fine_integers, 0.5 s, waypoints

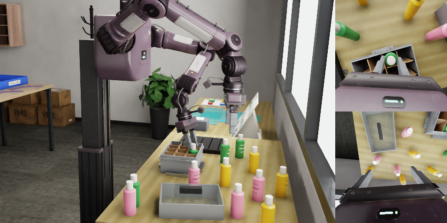R 542 -300 294, 0 0 -100, -19 98 0, 110. L 363 -20 115, 32 -12 -94, -34 -94 0, 35. Base. Camera 621 -1544 624, -23 95 -23, 97 24 2
54157,-30045,29408,-3002,31265,56,11000,36325,-1993,11491,29886,-5293,5319,3471,0,0,0

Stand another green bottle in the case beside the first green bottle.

54150,-30035,29413,-3005,31266,39,11000,36955,-1401,14728,29916,-5239,5296,4171,-6,-15,4
